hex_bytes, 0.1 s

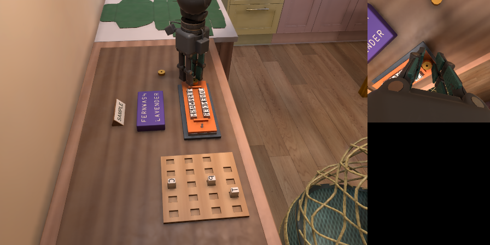R 26 495 711, -1 100 0, 74 1 67, 27. Camera 555, 1 70 71, 100 -1 0

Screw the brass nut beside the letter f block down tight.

7FD7E0803807808597C21
